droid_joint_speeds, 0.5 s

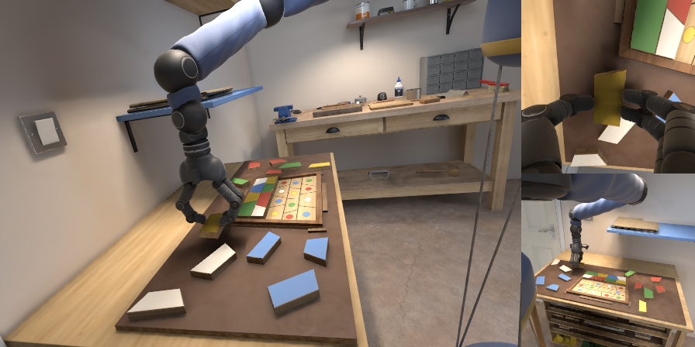R joints 83 33 -108 86 -67 -5 -21, 818 -206 72, 1 0 -100, -96 27 -1, 39, tips 0 -31 159, 15 30 161, -15 30 161. Torso joints 904. Base. Camera 718 419 388, -6 -94 -32, -98 11 -16

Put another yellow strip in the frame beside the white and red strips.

[-0.02, 0.38, -0.05, 0.60, 0.03, -0.23, 0.22, 0.84, 0.000, 0.000, 0.000, 0.000, 0.000, 0.000, 0.000, 0.000, 0.000, 0.000, 0.000, 0.000, 0.000]
